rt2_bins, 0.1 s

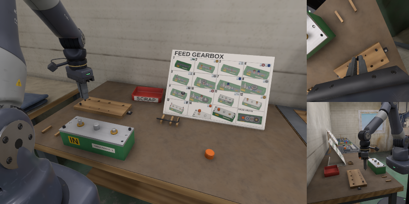R 464 164 98, 0 0 -100, 31 95 1, 9. Base. Camera -19 -273 394, 85 24 -48, 28 -96 2

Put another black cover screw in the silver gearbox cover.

0 125 127 130 128 128 155 254 128 128 128
